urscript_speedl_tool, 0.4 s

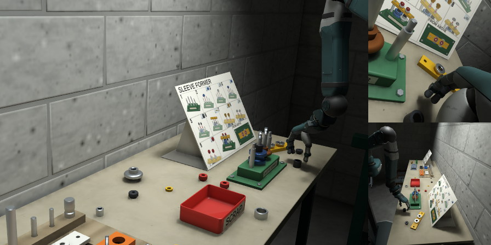R 433 507 1359, 0 100 0, -41 0 91, 62, tips 15 8 124, 24 85 125, 7 85 125. Base. Camera 555, 2 29 96, 100 -6 0

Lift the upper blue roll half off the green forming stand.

speedl(in_tool([0.057, -0.002, -0.204, -0.01, 0.00, -0.15]), a=5)
rq_move(67)
set_thumb([0.000, 0.000, 0.000])
set_index([0.000, 0.000, 0.000])
set_middle([0.000, -0.003, 0.000])
set_base([0.000, 0.000, 0.000])
